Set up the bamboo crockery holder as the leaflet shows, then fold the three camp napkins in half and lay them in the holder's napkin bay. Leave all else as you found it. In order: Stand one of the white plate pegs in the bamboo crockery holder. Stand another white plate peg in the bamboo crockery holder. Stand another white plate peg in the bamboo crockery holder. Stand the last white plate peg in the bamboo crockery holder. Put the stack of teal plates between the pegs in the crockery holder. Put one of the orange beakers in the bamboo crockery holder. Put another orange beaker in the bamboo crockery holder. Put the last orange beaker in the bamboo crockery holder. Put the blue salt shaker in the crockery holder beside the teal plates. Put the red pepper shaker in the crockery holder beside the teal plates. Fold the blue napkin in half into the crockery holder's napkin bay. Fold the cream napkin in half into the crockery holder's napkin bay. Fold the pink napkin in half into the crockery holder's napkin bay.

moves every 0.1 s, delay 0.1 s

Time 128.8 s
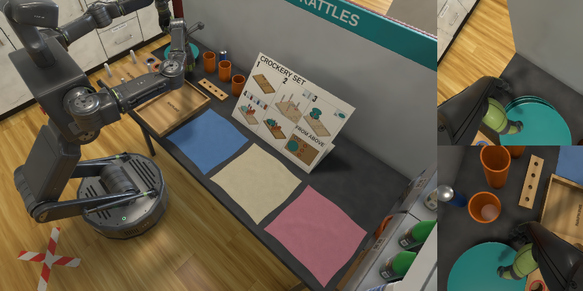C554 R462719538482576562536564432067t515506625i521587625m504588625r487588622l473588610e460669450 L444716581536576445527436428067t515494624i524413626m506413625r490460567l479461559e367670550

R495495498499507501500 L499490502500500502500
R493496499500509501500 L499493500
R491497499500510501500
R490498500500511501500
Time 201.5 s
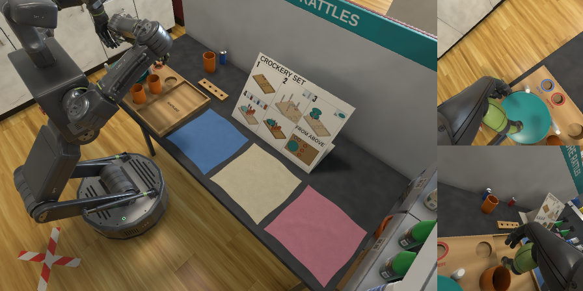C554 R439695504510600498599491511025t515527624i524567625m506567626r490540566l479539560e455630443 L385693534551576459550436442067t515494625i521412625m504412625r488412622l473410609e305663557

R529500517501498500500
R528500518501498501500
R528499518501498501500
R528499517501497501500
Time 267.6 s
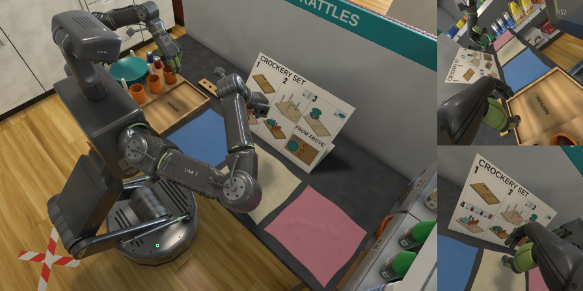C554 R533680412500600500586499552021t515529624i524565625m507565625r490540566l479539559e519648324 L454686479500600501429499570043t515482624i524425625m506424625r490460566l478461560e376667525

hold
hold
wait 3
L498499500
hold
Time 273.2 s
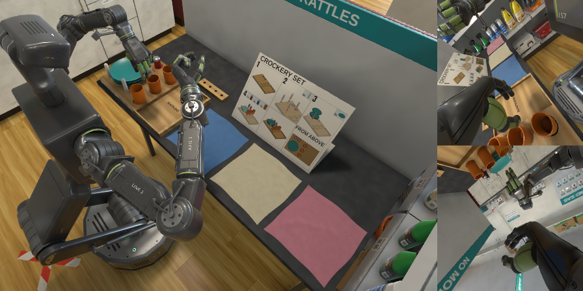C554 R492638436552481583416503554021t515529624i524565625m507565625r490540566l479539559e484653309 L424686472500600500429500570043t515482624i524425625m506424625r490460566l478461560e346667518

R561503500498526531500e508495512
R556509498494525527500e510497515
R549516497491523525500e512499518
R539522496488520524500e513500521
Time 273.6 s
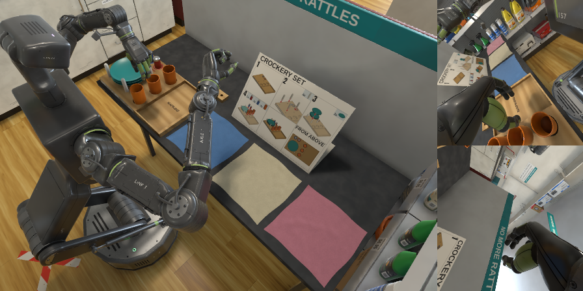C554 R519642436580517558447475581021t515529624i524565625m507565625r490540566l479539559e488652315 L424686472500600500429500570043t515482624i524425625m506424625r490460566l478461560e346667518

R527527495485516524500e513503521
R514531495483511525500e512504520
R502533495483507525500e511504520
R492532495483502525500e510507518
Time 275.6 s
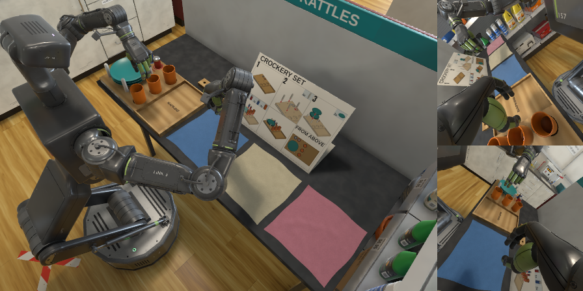C554 R500677418500600500441500581021t515529624i524565625m507565625r490540566l479539559e499665338 L424686472500600500429500570043t515482624i524425625m506424625r490460566l478461560e346667518

Li500499500
Lt500505501i500493502m500497501r500500503
Lt500515501i499486502m499488501r500503518l501502510
Lt500523500i498476500m498479501r498482546l500495533
Lt501523498i497477497m498475499r495451553l496466547
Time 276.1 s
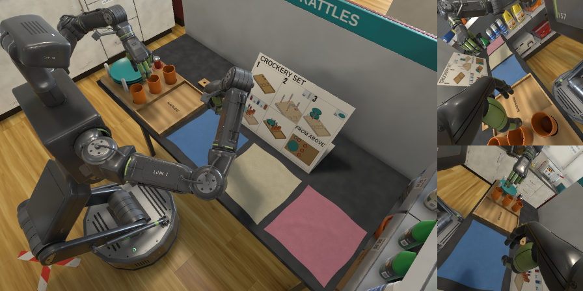C554 R500677418500600500441500581021t515529624i524565625m507565625r490540566l479539559e499665338 L424686472500600500429500570070t515496626i523410627m506413627r490462587l480464572e346667518

Lt501516497m498481498r498438536l491438533
Li499494498r500452511
Lr501476498l498469496
Lm500499500r500489498l501488495
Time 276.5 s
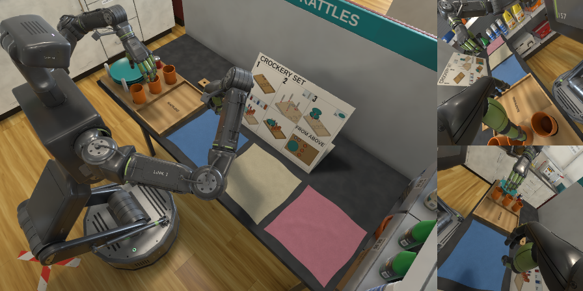C554 R500677418500600500441500581021t515529624i524565625m507565625r490540566l479539559e499665338 L424686472500600500429500570096t515511623i521396625m504394625r487400624l471405607e346667518

Rt500499500i500500501 Lt500501500l501493496
Rt500493501i500508502m500504501r500499502
Rt500480502i499522503m499516503r499499518l501497508
Rt500470501i498530501m498527503r498512543l500503531
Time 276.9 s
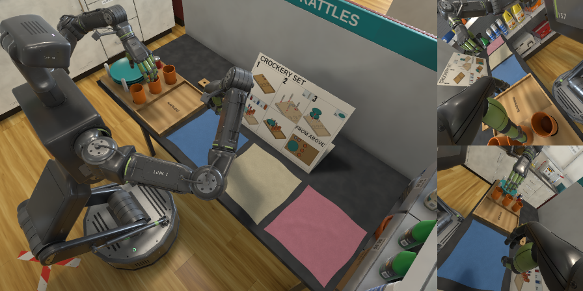C554 R500677418500600500441500581035t515522626i524574627m507570626r490539571l479538561e499665338 L424686472500600500429500570096t515513623i521395624m504394625r487393622l473398604e346667518

Rt501469499i497529498m498531501r495548553l496530547
Rt500476496i498519496m498521499r498561536l492558536
Rt500487497i499510497m499516497l492556514
Rr501522500l496538495
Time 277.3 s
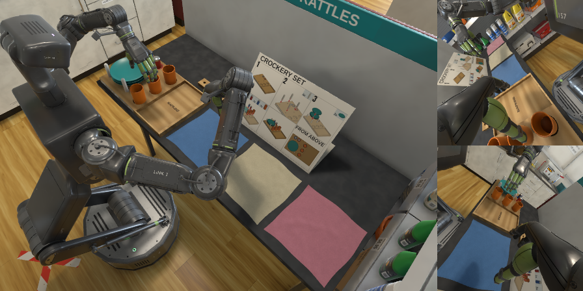C554 R500677418500600500441500581096t515490624i521602626m504601627r487594623l472588609e499665338 L424686472500600500429500570096t515513623i521395624m504394625r487393622l473398604e346667518

Rr501512498l500516494
R499500500t500512501i500494500m500493499r500493499l501491503 L500499498t500492501i500508501m500509500r500509500l500508504
R500502502t500511501i500490500m500488500l501494503 L503500495t500488501i500512501m500513500r500512500l500511505
R501504504500499500500t500514501i500489500m500488500r500489500l501493503 L507502490t500486501i500511500m500512500l500511505
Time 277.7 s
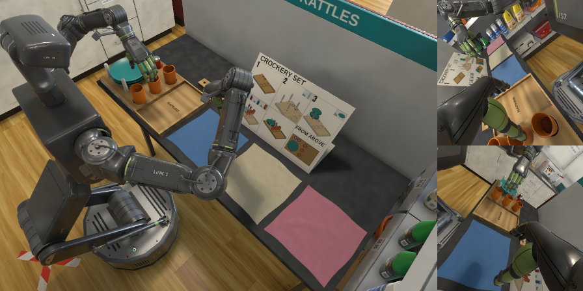C554 R500678418500600500441500581086t515497624i521596626m504599625r487595622l472594607e499665338 L425686471500600500429500570089t515505624i521403627m504402625r487401622l473405607e347667518

R501506506t500511500i500490499m500488500l500494502 L512503484t500487500i500506498m500512500r500510499l500504502
R502509507500498500500t500504500i500499500m500499500r500497500l500496501 L516504480t500494500i500507499m500505500r500510500l500503501
R503512509500498500500t500501500i500499500m500499500r500499500l500496501 L520505475t499494500i500505500m500505500r500504500l500502500
R503514511500498500500t500502500i500498500m500499500r500495500 L523505471i500502500m500501500r500504500
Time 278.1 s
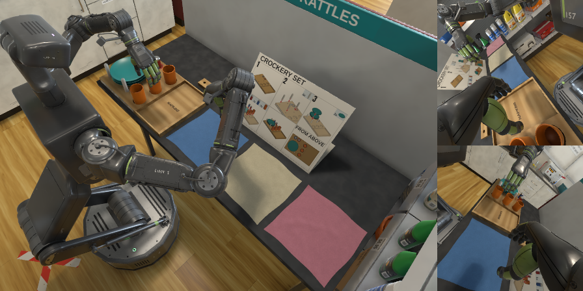C554 R501682422500600500439500579071t515505624i521590625m504592625r488590622l472589609e500667341 L432688463500600500429499570068t515494624i521413625m504411625r487412622l473411609e357667518

R503514512500498500500t500510500i500493500m500495500r500496500 L524506469500501500500t500499500i500502500r500501500
R503513512500498500500t500503500i500496500m500495500 L524506470t500497500i500502500m500501500r500503500
R503514512500498500500t500503500i500498500m500498500 L524506470t500499500r500501500e536495490
R502514512500497499500t500497500i500501500m500498500 L523506470m500502500e534495489
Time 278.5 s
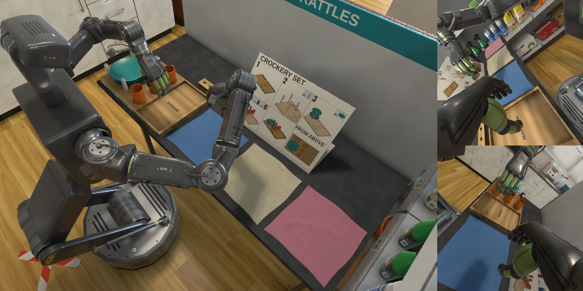C554 R503689427500600499437500577061t515510625i521585625m504587625r488586622l472589609e501669346 L443691450499600500430499571063t515491624i521415625m504413625r487414622l473412609e373667515

R503514512500497499500 L523506471t500501500
R503514512 L523507470
R503515512500498500500 L523508471
R503516512500497500500 L523510471
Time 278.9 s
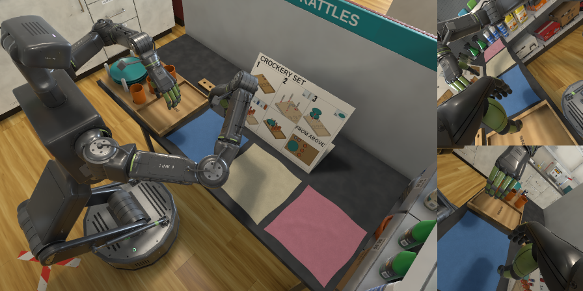C554 R505695432500600499434501575063t515508625i521586625m504586625r488586622l472589609e501672351 L454695437499600500430499571063t515492624i521415625m504414625r487414622l473412609e388666509

R502517511500497500500 L523511471500501500500
R502518511500497499500 L522513472
R503519510 L521515473
R502521510500499500500e499507508 L521518474
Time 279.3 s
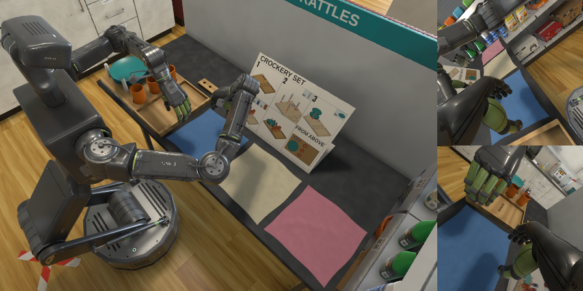C554 R507704437500600499431501572063t515508625i521586625m504586625r488586622l472589609e501675355 L464701425498600501430498572063t515492624i521415625m504414625r487414622l473412609e401668500

R502523509500499500500e499506507 L519522476
R502525507 L517525478
R501527505 L514530482
R501527503 L511532486500500499500
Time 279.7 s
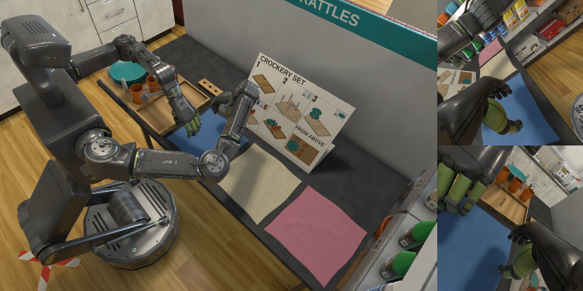C554 R508715440500600499430501572063t515508625i521586625m504586625r488586622l472589609e500679358 L472712416498600501430498572063t515492624i521415625m504414625r487414622l473412609e409674492

R501525502 L508530489
R500522502 L506526491
R500517502 L504522493
R500514501 L503517495e503506494
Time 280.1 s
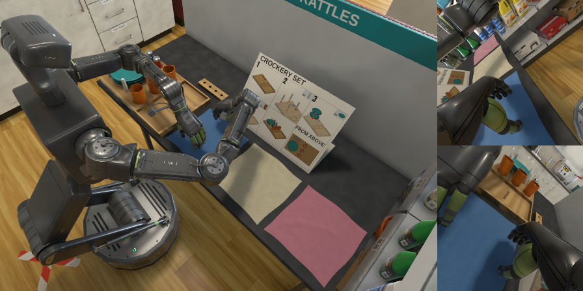C554 R509725441500600499430501572063t515508625i521586625m504586625r488586622l472589609e500683359 L476724412499600501430499572063t515492624i521415625m504414625r487414622l473412609e411681487

R499510500 L502512496
R499506500 L502508497
R499502500
L499500500
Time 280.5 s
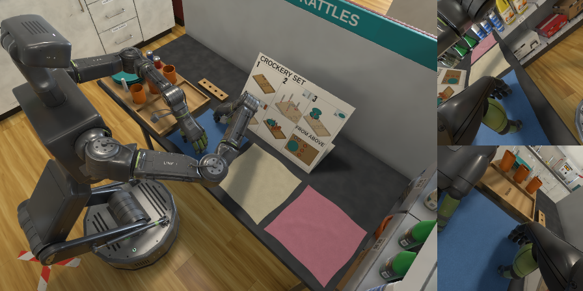C554 R509728441500600499430501572063t515508625i521586625m504586625r488586622l472589609e499685359 L477728410499600501430499572063t515492624i521415625m504414625r487414622l473412609e412682486

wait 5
R498498500
hold
hold
hold
R499500500 L499500500
R499502500501500500500 L499501500
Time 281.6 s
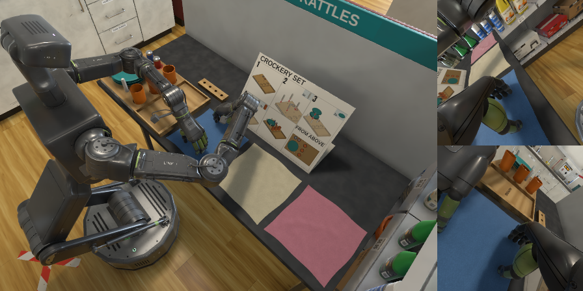C554 R509728441500600499430501572063t515508625i521586625m504586625r488586622l472589609e499685359 L477728410499600501430499572063t515492624i521415625m504414625r487414622l473412609e412682486

R499503501 L498502500500500499500
R500502500 L498503500499500499500
R499502500501501500500 L498502500499500499500
R499501500 L499501500
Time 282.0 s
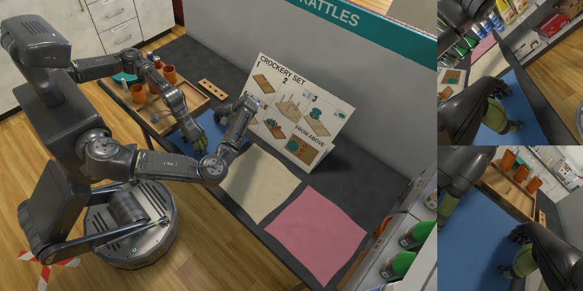C554 R509730441500600500430500572063t515508625i521586625m504586625r488586622l472589609e499686358 L477730410500600500430500572063t515492624i521415625m504414625r487414622l473412609e411683486

R499500500 L499500500
hold
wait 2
R499500500 L499500500
R499501500 L499501500
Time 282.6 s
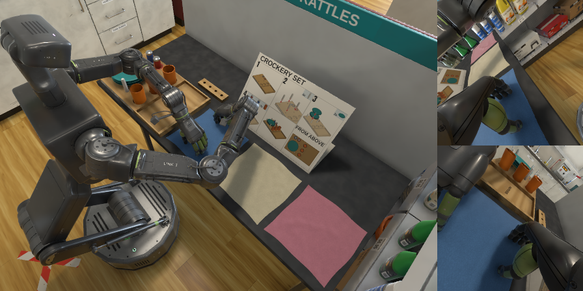C554 R509730442500600501431499572063t515508625i521586625m504586625r488586622l472589609e499686358 L477730410500600500430500572063t515492624i521415625m504414625r487414622l473412609e411683486

R498501500 L498501500
R498501500 L498501500
R499502500 L499502500
L499502500
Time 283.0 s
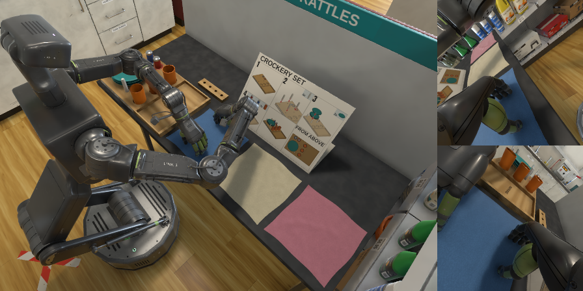C554 R509731442500600501431499572063t515508625i521586625m504585625r488586622l472589609e499686358 L477731410500600500430500572063t515492624i521415625m504414625r487414622l473412609e411684486

L499502500
L499502500
Rt500501500
L498502501
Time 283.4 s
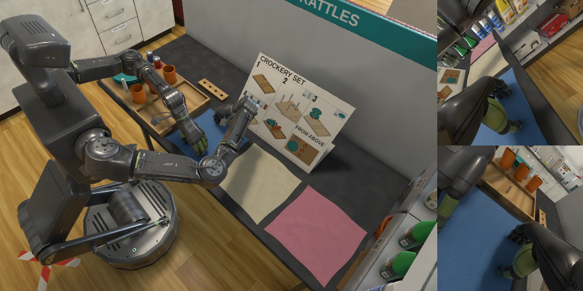C554 R509731442500600501431499572063t515508624i521586625m504585625r488586622l472589609e499686358 L477732410501600499430501572062t515492624i521415625m504415625r487414622l473412609e411684486

Rm499501501 Li501499500
Lm500500501
hold
R499503500
hold
R499502500500500501500 L499503500500500500500
L499503501499500499500i499500500
R499503500500500501500t500502500 L498503501
Rm500501500 Lt501499500m501499500
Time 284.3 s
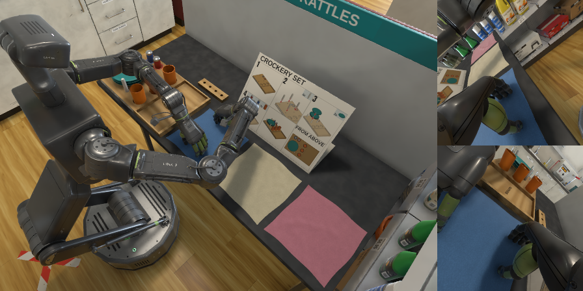C554 R509731442499600502431498572063t515507624i521586625m504585626r488586622l472589609e499687358 L477732410502600499430503572063t515493624i521414625m504415626r487414622l473412609e410685487

L499502501
R499502500 Lt501499501
Lm500499500
hold
Lm499500500
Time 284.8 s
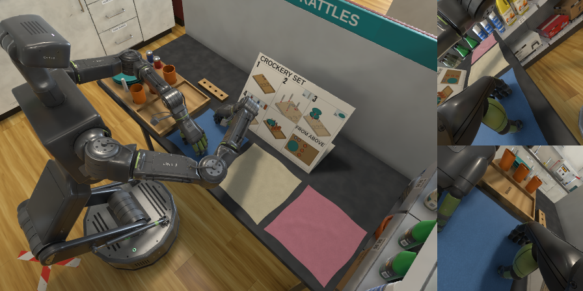C554 R509731442499600501431498572063t515508624i521586625m504586626r488586622l472589609e499687358 L477732410502600499430502572063t515492625i521414625m504414625r487414622l473412609e410685487

hold
Lt500499500
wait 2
R499503500t500502500m500501499 L498503500
R498503500500500500500 L498503500500500500500t500499499
hold
R499503500m500499500 L499503501
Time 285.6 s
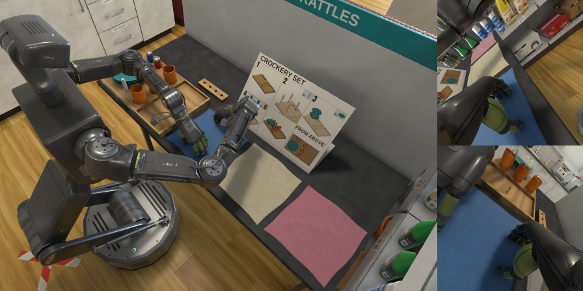C554 R509731442499600501431499572064t515507624i521586625m504586625r488586622l472589609e499687358 L477732410502600499430502572063t514492624i521414625m504414625r487414622l473412609e411685486

R499504500t500503500 L499503501t501499500
hold
hold
Rt500510500i500492500m500492501r500492500l500490500 Lt501490500i500509500m500508500r500508500l500509500
Rt500513500i500488500m500488500r500488500l500487500 L499504501t500486500i500512500m500512500r500512500l500513500
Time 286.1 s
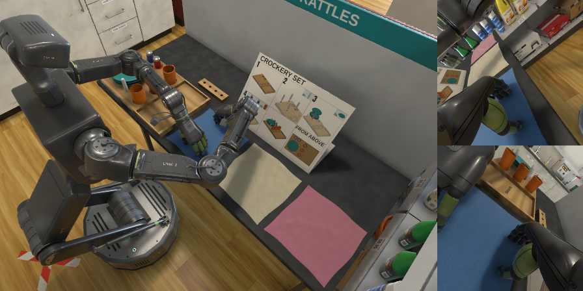C554 R509731442500600501431499572062t515508624i521584625m504586625r488585622l472586609e499687358 L477732410502600499431502572062t515492624i521416625m504415625r487415622l473414609e410685486

Rt500508500i500488500m500488500r500488500l500489500 Li500511500r500512500
R499504499t500510500i500498500m500498500r500497500l500499500 Lt500499500i500505500m500499500r500505500
Rt501523497i500494499m500498499r500499500l500499500 L499504501t501492500i500503500m500501500r500504500l500502500
Rt502533493i499489497m500495498r500499500 L499503501t502481498i500509499m500504499l500502500
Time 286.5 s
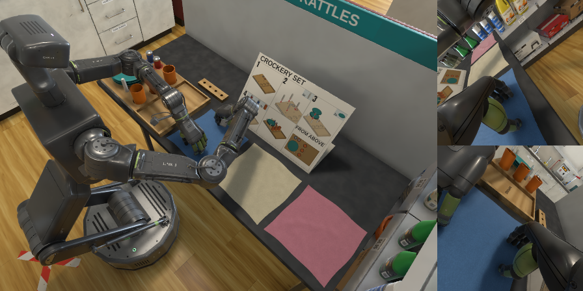C554 R509731441500600501431499572050t515512624i521575625m504577625r488575622l472577609e499687358 L477732410502600499430502572051t514490624i521425625m504421625r487426622l473425609e411685486

Rt502533492i499488497l500498500 Lt502470494i500514497m500508498
Rt502526493i500490498m500492499r500495500l500495500 Lt503468493i500515496m500509498r500502500l500502500
Rt501507499m500493501r500493500l500493500 Lt502478494i500514497m500509499r500506500l500505500
Rt499496503i500498501m500495501r500492500l500493500 L498502500t499515504i500492502m500499502r500498500l500498500
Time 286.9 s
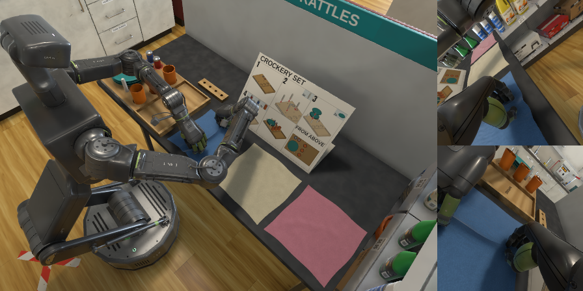C554 R509731442499600502431498572006t517545617i521561623m504571623r488570622l472572609e499687358 L477732410502600499430502572009t517458618i521439622m504430623r487430622l472428609e410685487

R500503498t499491505i500501502r500493500l500494500 L498502500t498522506i500485503r500497500
R499499500500500500500m500496500l500495500 L499499500i500483503m501495502
Rt500497501i500500501m500496500r500497500 Li501486502
Rt500501500i500499500m500496500r500497500l500496500 Lt499507501i501491501m500496501
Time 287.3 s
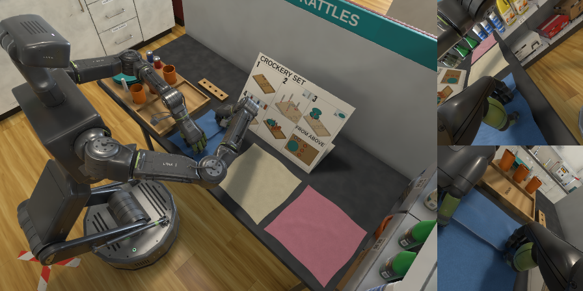C554 R509731442498600502431497572012t516537622i521561624m504566624r488563622l472565609e499687358 L477732410502600499430502572035t516477624i521427625m504427625r487427622l472425609e411685486

Ri500498499m500497500r500497500 Lt499505501m500498501
Rt500502500 Lt499505501
Rt500500501i500498500r500498500l501499500 Li500497501
Li500499501
Rt499498501i500500501l500498500 Li500500501
Rt499499500m500498500r500498500 Lt499498501i500505500m500505500r500505500l500505500
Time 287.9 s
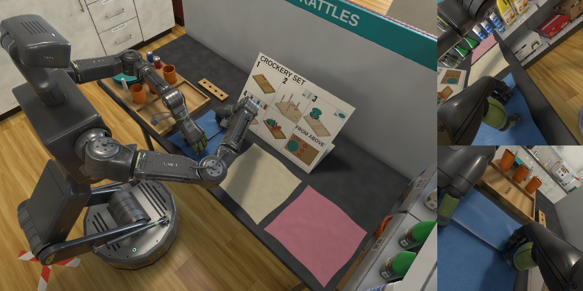C554 R509731442499600502431497572008t516539622i521559624m504564624r488559622l473562609e499687358 L477731410502600499430502572040t515480625i521423627m504426626r487427622l472425609e411685486

R499500500t500507498i500495499m500496500l500498500 Lt500495500i500509499m500506499
R499501500t502517493i500490497m500494499 Lt500494500i500510499m500507499r500506500l500505500
R499502500t502520491i500488495m501494498r500499500l500499500 Lt500492499i500509499m500506499r500506500l500505500
Rt502516493i499489496m501494498r500498500l500498500 Li500507499m500505500r500506500l500505500
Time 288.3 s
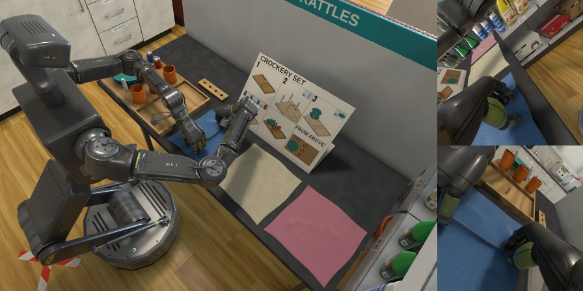C554 R509731442499600502431497572000t516546620i521557624m504558623r488558622l472560609e499687358 L477731410502600499430502572030t515478625i521433626m504433625r487434622l472431609e411685486

Rl500498500 Lt500493499i500506500m500505500r500506500l500505500
R499502499r500498500 Lt500492499i500505500m500505500r500506500l500505500
Rt503512495i500487496m500497500r500498500l500498500 Li500504500m500505500r500506500l500505500
Rt503512494i500487495r500498500l500498500 Lt500492499i500506500m500505500r500506500l500505500
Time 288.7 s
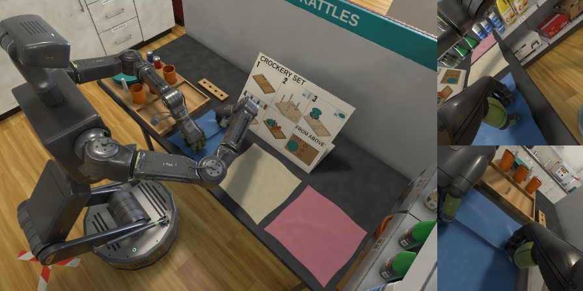C554 R509731442498600502431497572000t515548619i521557624m505555623r488555622l472558609e499687358 L477731410501600499430501572022t515476625i521440625m504439625r487441622l472438609e411685486

Rt503513494i499486495r500498500l500498500 L499501500t500491499i500505500m500505500r500506500l500505500
Rt503514493m500497499r500498500l500498500 Lt500492500i500505500m500505500r500506500l500505500
Ri499486495 Lt500494500i500506500m500506500r500506500l501505500
Rr500498500l500498500 L498502501t500494500i500506500m500506500r500506499l501505500
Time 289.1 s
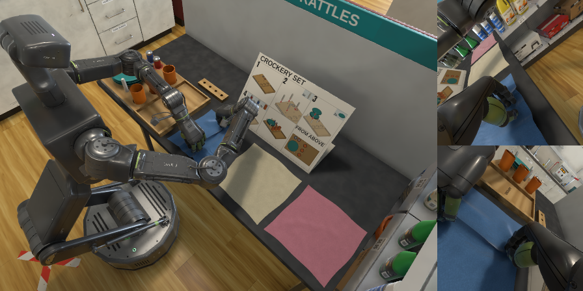C554 R509731442498600502431497572000t515550619i520554624m505554623r488553622l472555609e499687358 L477731410502600499431502572009t515468625i521446626m504444626r487449622l472444609e411685486

Ri500487495m500497499 Lt500493500i500507499m500506500l500505500
R499502499t503512494 Lt500497499i500506498m500506499l500505500
Lt500496499i500502499l500504500
Rm500496499 Lt501486496i499505498m500503498
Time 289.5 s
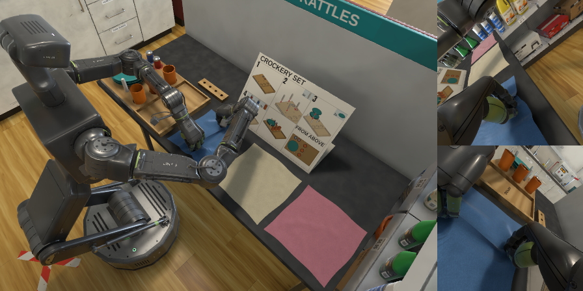C554 R509731442499600503431497572000t514551619i522554624m504554623r488552622l472554609e499687358 L477731410502600499430502572000t515466625i521453625m504451625r487452621l472449609e411685486

Rt504513494 L499501500t502475491i498510496m500504497
Lt504467486i498514493m500506496
Ri498487495r500499500l501499500
L499501500t505475488m501504498
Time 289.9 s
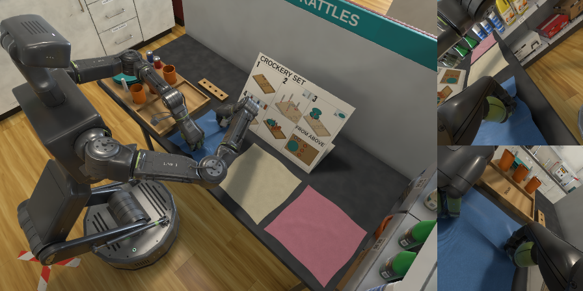C554 R509731442498600503431497572000t514551619i522554625m504554624r488551622l472553609e499687358 L477732410502600499430502572000t513457623i521452625m503453623r487453621l472451609e411685486

hold
R499502499t504514493i499486494m500496498 Li498515493
Lt505477489
Lm500505497
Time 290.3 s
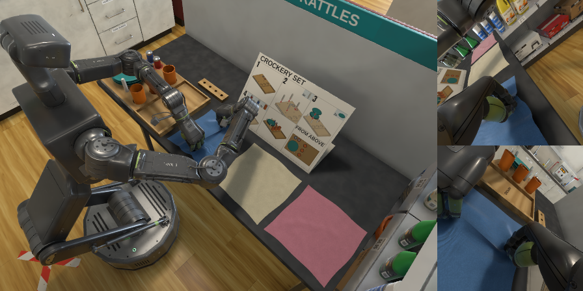C554 R509731442498600503431497572000t514551619i522554625m504553624r488551622l473553609e499687358 L477732410502600499430502572000t514457623i521452625m505452624r487453621l472451609e410685486

Rm501495498r500499500 L498502499
Rl500499500
Rt501491505i499498500m500499501r500496500l500497500
R499499500500500500500t501492505i499496500m500498501l500496500 L499499500500500500500
Rt501494504m500497501
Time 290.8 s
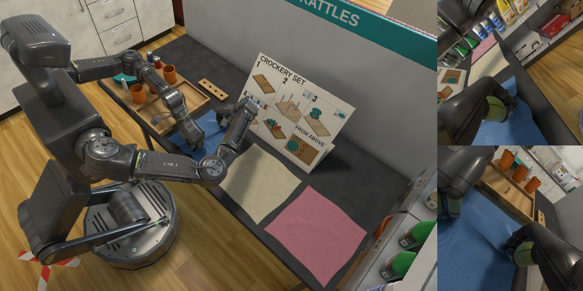C554 R509731442498600503431497572000t514548622i522554626m504553625r488548622l473550609e499687358 L477732410502600499430502572000t513457623i521452625m504453624r487453621l472451609e410685486

Rt501498502i499494499m500496500l500499500
Rt501499502i499493498m500495500
Rt501500501m500495499
Rt501501500i499495498m500498499
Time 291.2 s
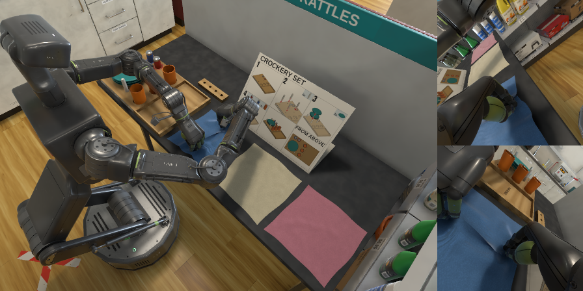C554 R509731443498600503431497572000t514546624i522553626m503550626r488547622l472549609e499687358 L477732410502600499430502572000t513456623i522452625m504452624r487453621l472451609e410685486

Rt502510495i498489496m501495497
Rt504520490i497484493m501492495 L499499500
R499499500t504524487i497480492m501490495 L499498500
R499497500m501491495 L499496500
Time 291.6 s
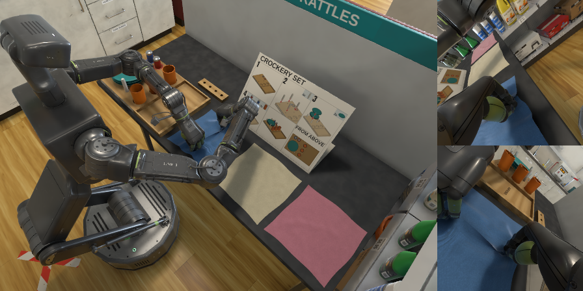C554 R509731442498600503431497572000t512548623i519553626m503550626r488547622l472549609e499687358 L477732410502600499430502572000t513456623i522452625m504452624r487453621l472451609e410685486

R499494500 L499494500
R499493500 L498493500
R498492500 L498493500
R498492500t505523489 L499493500
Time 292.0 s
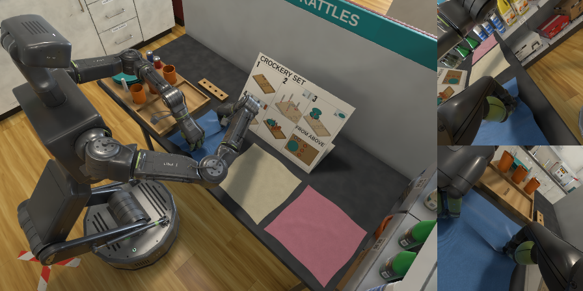C554 R509729442498600503431497572000t513549622i522549625m503550626r488547622l472549609e499686358 L477730410502600499430502572000t513456623i522452625m504452624r487453621l472451609e411684487

R499493500 L499493500
R499493500 L499493500
R499493500 L499493500i498513493r500497500l500496500
R499493501t502494502i499501500m501500500r500504500l500504500 L499493500t505478490i498512494m501504498
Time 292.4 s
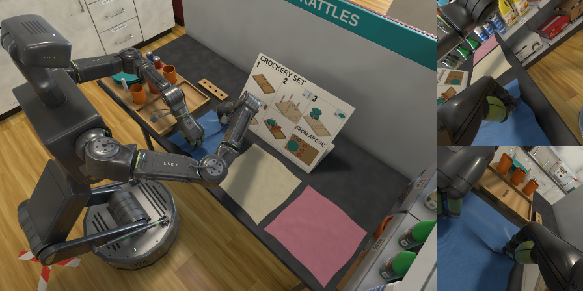C554 R509726442498600503431497572000t513549623i522549625m503550626r488547622l472549609e499685358 L478727410502600499430502572000t513456623i521451625m504452624r487452621l472450609e411682487

R499494500 L498494500t503487494i499508496m500502499l500497500
R498496500 L498496500t502496498i501504498m500499500
R498497500i500501500m500500499 Lt501503500i501501500m499498501
Rt501498500
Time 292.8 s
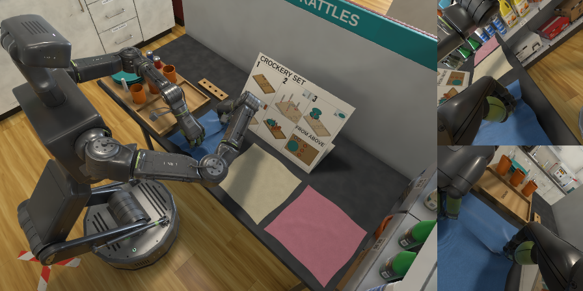C554 R509725442498600503431497572000t513545624i522550626m504551626r488550622l472553609e499685358 L477726410502600499430502572000t514457623i522450625m504451624r487450621l472447609e411682487

Li500501500m500499501
R499499500
Rt501499500
Ri500501500 Lt502491497i499505498m501503499
Rt501500499 Lt503481492i498510495m501506497
